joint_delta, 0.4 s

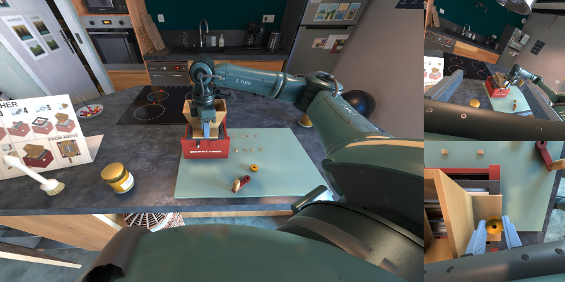R joints 86 46 -79 102 -91 98 159, 464 -203 158, 0 0 -100, -97 23 0, 28. L joints 20 62 47 105 -53 86 -8, 342 390 476, 58 -81 -7, -78 -58 22, 110. Torso joints 490. Base. Head -28 44. Camera 101 -38 491, 64 -34 -69, -47 -88 0

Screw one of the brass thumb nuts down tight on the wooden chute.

R499500500499499500461515 B500500500
